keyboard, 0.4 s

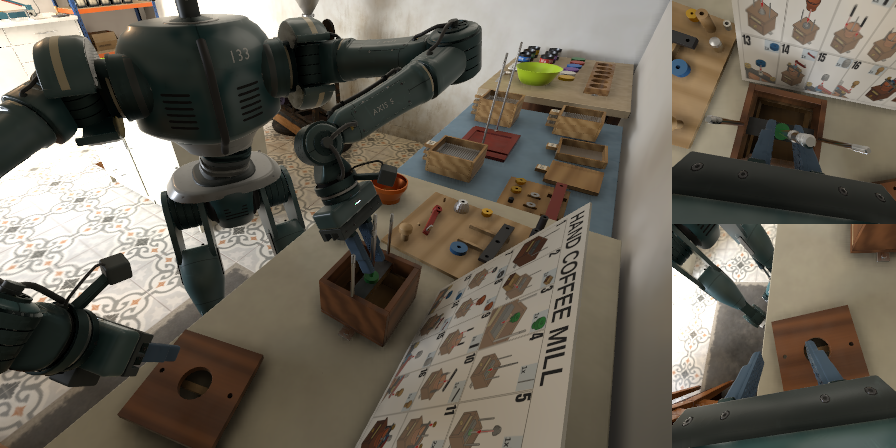R -266 419 265, 16 87 48, 95 0 -32, 59. L 54 397 407, 40 87 -29, -58 0 -81, 24. Base. Camera 512, -1 62 79, 100 2 0

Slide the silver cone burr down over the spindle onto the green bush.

L> a12 r25 w8
